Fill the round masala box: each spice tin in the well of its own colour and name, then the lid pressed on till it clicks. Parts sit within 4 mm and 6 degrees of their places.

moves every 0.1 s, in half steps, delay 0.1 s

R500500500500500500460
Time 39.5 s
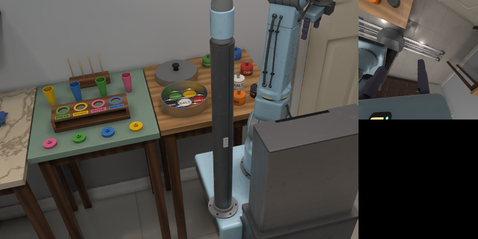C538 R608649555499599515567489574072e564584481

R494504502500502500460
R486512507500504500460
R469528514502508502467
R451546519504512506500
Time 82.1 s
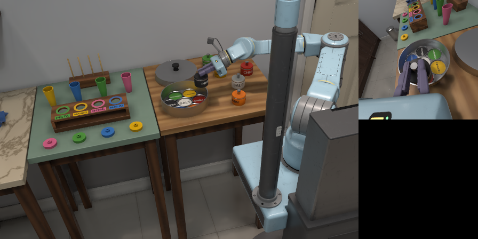C538 R503697572408534481482508598014e634679569

B500549500
B500544500
B500537500
B500531500
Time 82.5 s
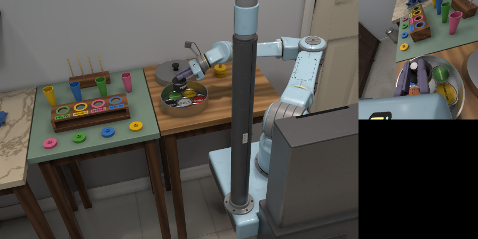C538 R485697568408534481482508598014e613679565

B500524500
B500517500
B500510500
hold
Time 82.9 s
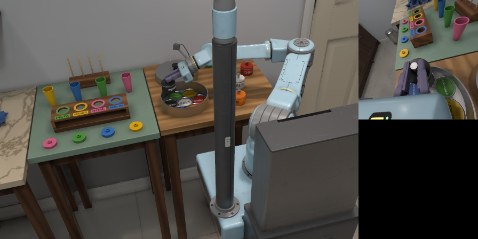C538 R474697565408534481482508598014e602679562

hold
hold
hold
hold
R500512502
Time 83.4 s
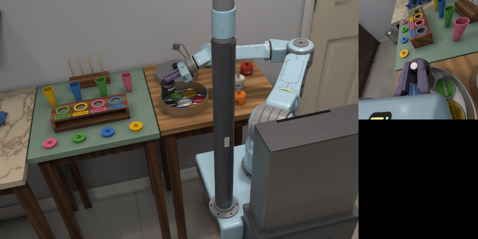C538 R474697565408534481482508598014e601679562

R500528504
R500546502
R500556500
R500554500
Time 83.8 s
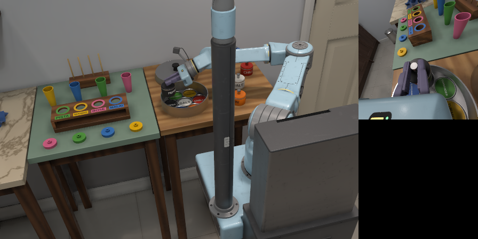C538 R473703566408534481482508598014e601683562

R500546500e498536500
R500538498e502534498
R500528500e502524498
R502520500
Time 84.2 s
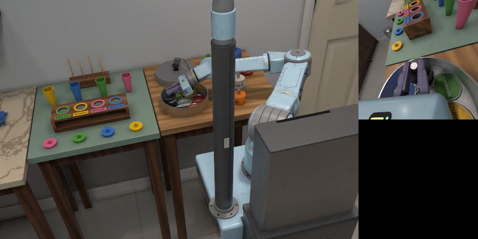C538 R473714566408534481482508598014e601691562

R500512500
R500504500
hold
hold
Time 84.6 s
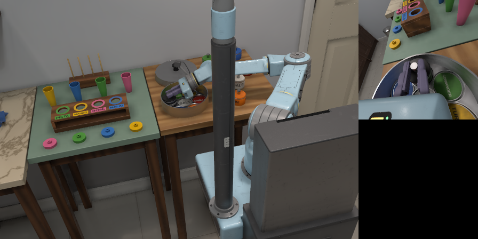C538 R473716566408534481483508598014e600693562

R500500500500500500513
hold
hold
hold
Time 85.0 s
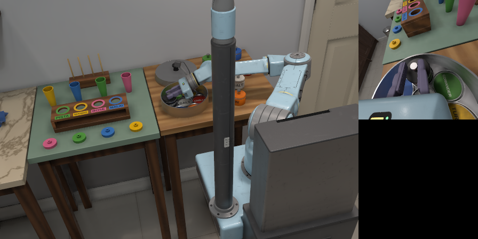C538 R473716566408534481483508598027e601693562

R500492502
R500478504
R511468509500506500500
R533466514500518498500
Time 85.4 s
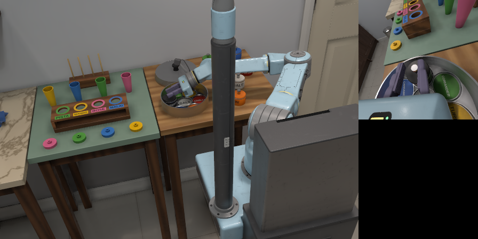C538 R474713566408534481483508598027e601692562

R547474517500526496500
R545484515500530498500
R539492513500530498500
R539492511500530498500
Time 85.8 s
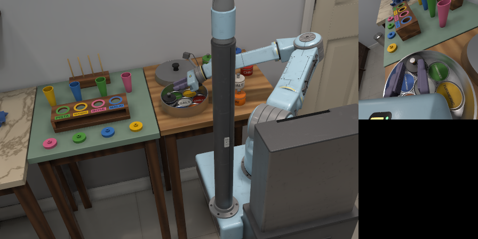C538 R483709570407536500503508600027e607672558

R537494510500530498500e474366468
R537496512500534498500e468386470
R537496512500536496500e470410472
R539498513502536496500e476430474
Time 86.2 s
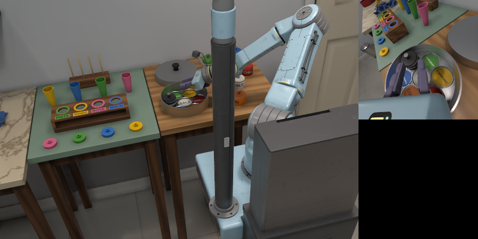C538 R491707572410537522527508596027e603643551

R539498513502538496500e479448479
R537498512500538496500e483460481
R537500510498536494500e479460483
R537500510497536490500e475458482
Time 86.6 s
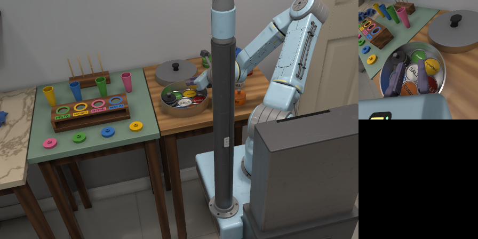C538 R499707575420540546552507585027e599631546

R537500510495534488500e475460482
R537500510493534488500e469456478
R536500508491534487500e459450475
R537498510489532485500
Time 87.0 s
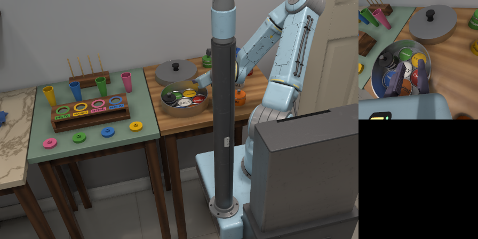C538 R508707577438548562573504568027e593622542

R539500511487532485500
R541500511485532487500
R543500511481528487500
R549500515477520484500
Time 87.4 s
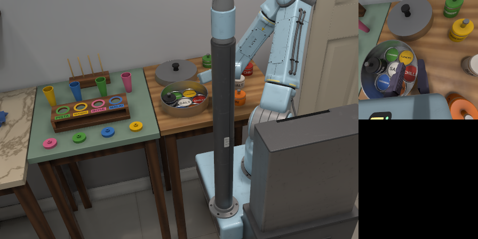C538 R516707579460561568587502549027e584611535

R555500520473514484500
R559500520469508484500e459456451
R563500522467502484500e447460457
R555500520471500486500
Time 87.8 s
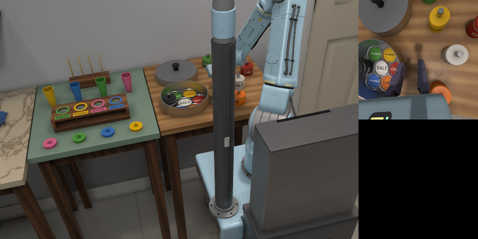C538 R529707583474578557591501541027e576601525

R547500517477500488500
R543500515481500491500
R549502517479500491500
R571506525475500488500e453506515
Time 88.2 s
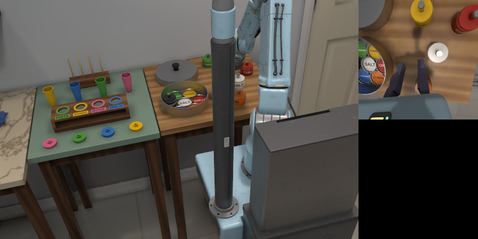C538 R538707587480588544591501541027e565596520

R575510525479500489500e478514525
R559514518488502493500e503514522
R531512510
R512508503
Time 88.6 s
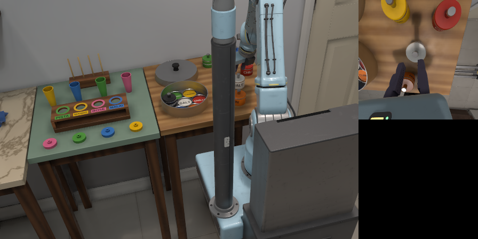C538 R552709592486594531591500541027e560598524

hold
hold
hold
R498510504
R496520506
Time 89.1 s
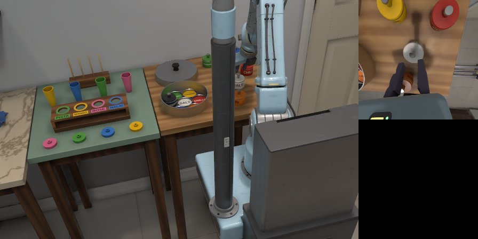C538 R553710592486594531591500541027e560599525

R493528510
R493532510
R492530507
R492522505
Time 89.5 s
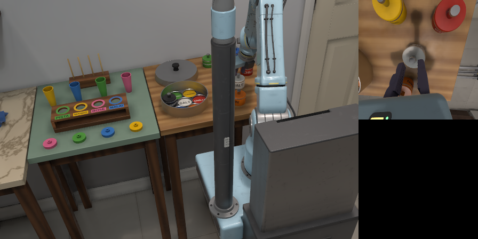C538 R552715594486594531591500541027e561602529

R492512501
R494508502
hold
hold
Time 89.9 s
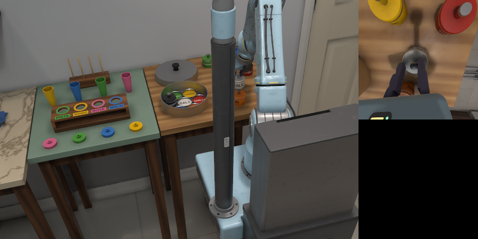C538 R550719595486594531591500541027e561604532

hold
R500500500500500500472
hold
hold
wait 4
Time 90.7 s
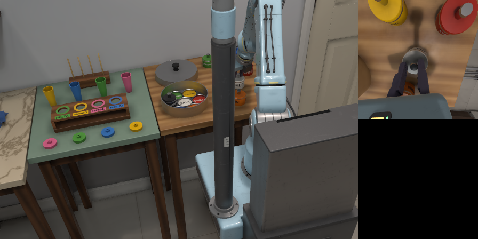C538 R550719595486594531591500541018e561604532

hold
hold
hold
R500492500
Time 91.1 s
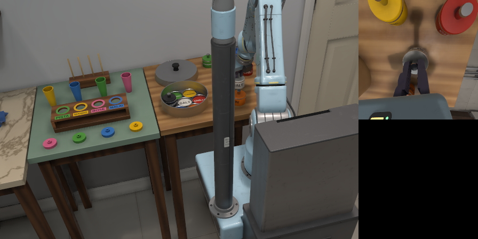C538 R550719595486594531591500541014e560604532

R500480498
R488460493500498500500
R469442486500496500500
R445440476500490500500
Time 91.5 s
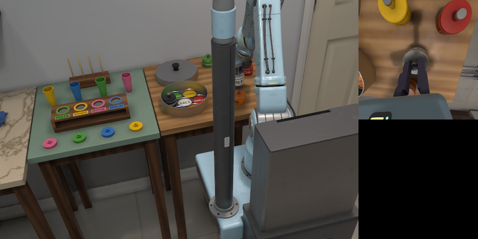C538 R548713594486594531591500542014e559602529

R426450469500482500500
R414468464498476500500
R406482460498472500500
R402490458500470500500
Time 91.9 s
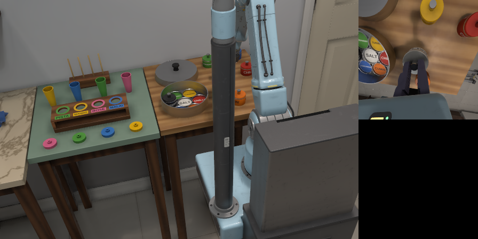C538 R531703587481594528584500555014e550596519

R406496460500468500500e481494487
R406500460500468500500
R406500460500470502500
R408500460500476502500
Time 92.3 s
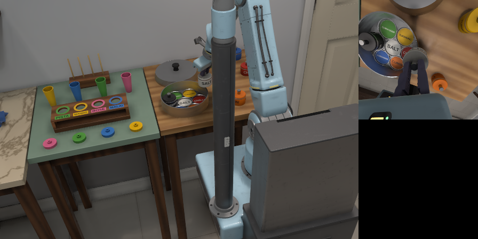C538 R511703577476594523569500573014e545594515

R414502462500480500500
R430504467500486500500
R451504479500492500500
R475502490
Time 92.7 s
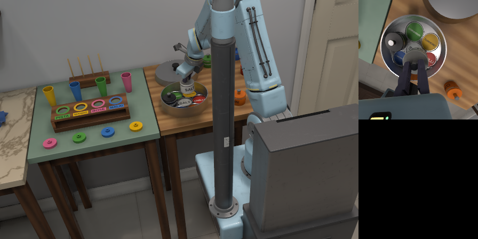C538 R493703569472594520558500581014e537595513

R490500495
hold
hold
hold
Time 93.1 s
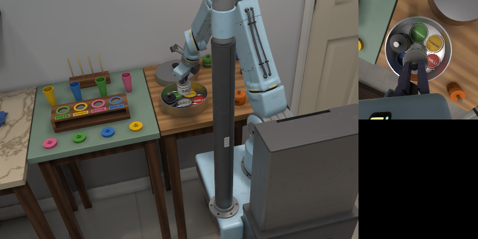C538 R491703569472594520558500582014e535595513

R500500500
R500502500
R498514502
R498528502
R498540502
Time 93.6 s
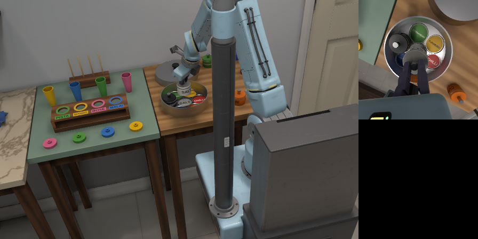C538 R491705569472594520558500582014e535596514

R500548500
R500546500
R500538500
R500524498
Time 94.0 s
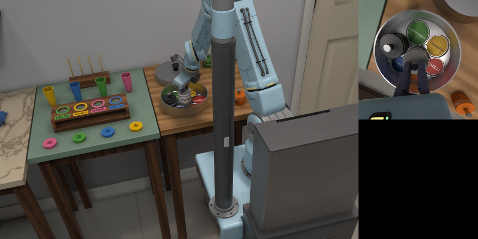C538 R491715569472594520558500582014e533600521

R500514498
hold
hold
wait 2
R500502500500500500513
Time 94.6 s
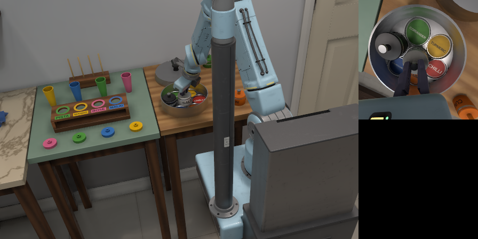C538 R491718569472594520558500582014e533602524

hold
hold
hold
R500492502
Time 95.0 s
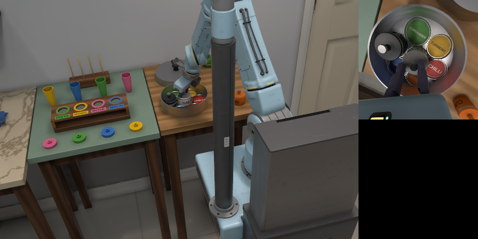C538 R491718569472594520558500582028e533602524

R502480504
R510466503
R520452501500504500500
R544454497498512500500
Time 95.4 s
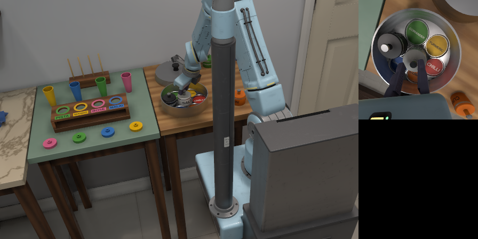C538 R492714569472594520558500582028e534600521

R573470493498518500500e544474467
R593486490498522498500e550478473
R599494488498526498500e546480477
R597498488498528498500
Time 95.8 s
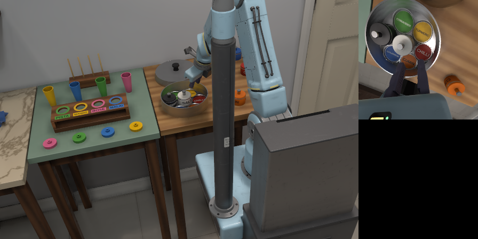C538 R504707568475594521566501575028e542594513

R601500488498528498500
R601500488498528498500
R601502486498526498500
R595502488500522498500
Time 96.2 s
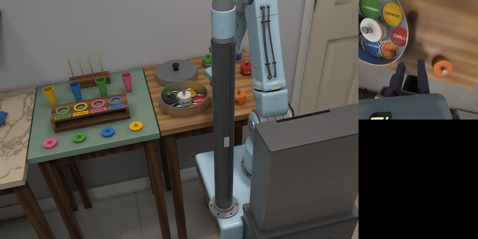C538 R528707566481595525581501558028e551591509

R591506490500518498500
R573510493498512500500
R544516495
R520514497500502500500
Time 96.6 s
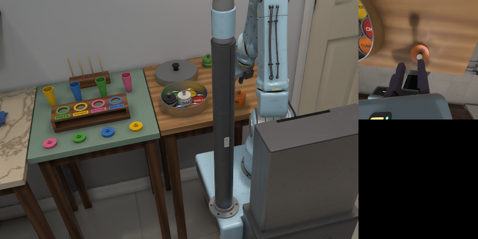C538 R547708564486595527588500547028e560590508

hold
R502502500
hold
hold
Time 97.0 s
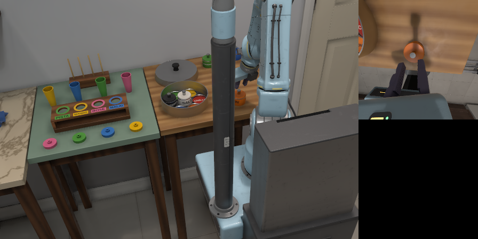C538 R550710563486595527589500546028e562591509

R498510502
R496522506
R495530510
R493532510
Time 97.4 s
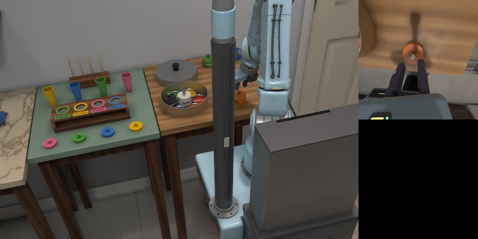C538 R550712564486595527589500546028e563592512

R492528505
R492522503
R494514502
R496508502
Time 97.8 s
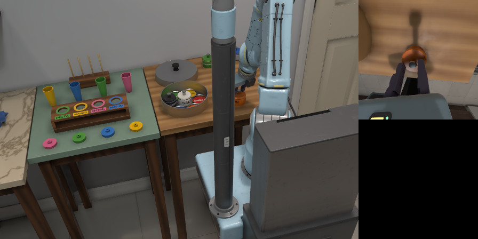C538 R548718565486595527589500546028e566596519

hold
hold
hold
R500500500500500498472
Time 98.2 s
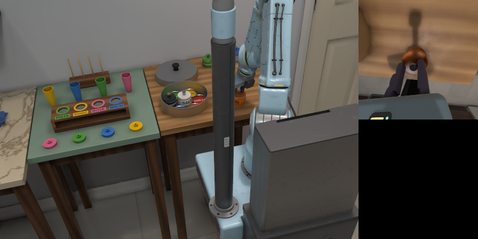C538 R547719566486595527589500546028e566597520

hold
hold
hold
hold
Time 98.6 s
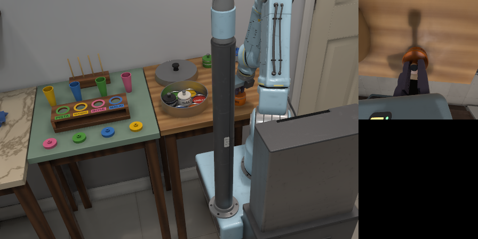C538 R547719566487595527589499546015e565596520

hold
R500494500
R498482500
R490462497500498502500
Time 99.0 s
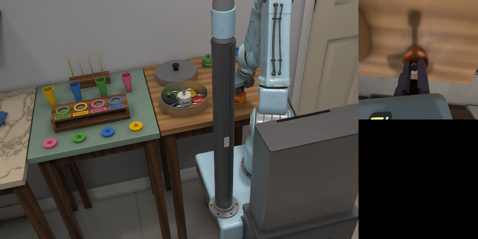C538 R547719566487595527589499546014e565596520

R476442494500494500500
R456436491500486500500
R431446490500478500500e459478445
R419464487500474500500e470488466
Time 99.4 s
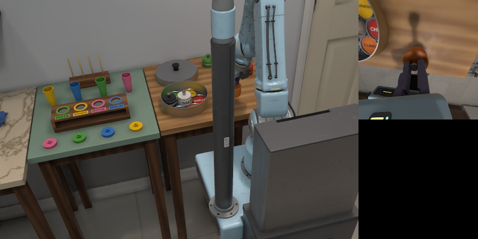C538 R542708564485595526586500551014e556590508

R411480486500470500500
R405492484500468500500
R403498484500468500500
R405500482500470500500
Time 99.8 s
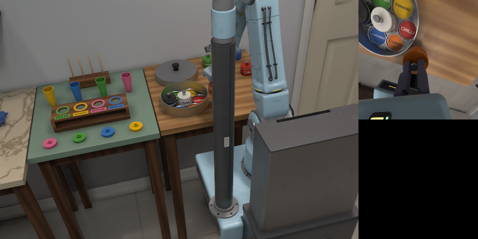C538 R520703561479595522571500570014e549589504

R411502482500476500500
R431504488500484500500
R454504493
R476504496500498502500
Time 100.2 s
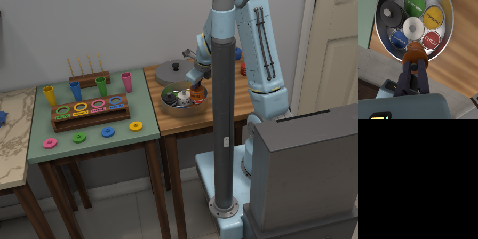C538 R503703557476595518559499581014e541590505

R490502497
hold
hold
R500514502
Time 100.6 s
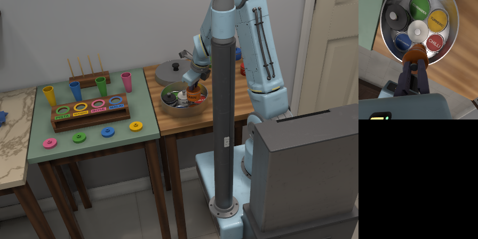C538 R501704557475595518559500581014e540591505

R500528502
R500542502
R500550500
R500546500
